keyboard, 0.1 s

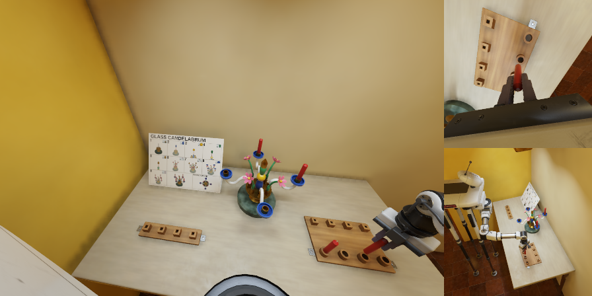R 529 550 194, 1 100 1, 42 0 -91, 17. Base. Camera 1484, 0 62 79, 100 0 0

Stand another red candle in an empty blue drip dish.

> a19 r15 w7 i1 l1 x17
